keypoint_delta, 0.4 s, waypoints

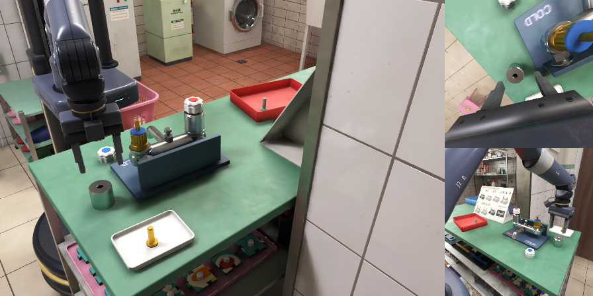R -255 447 648, 1 100 1, 92 -1 40, 66. Base. Camera 552, 0 54 84, 100 -1 0

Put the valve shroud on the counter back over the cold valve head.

R493537490506500483489501514 B500500500
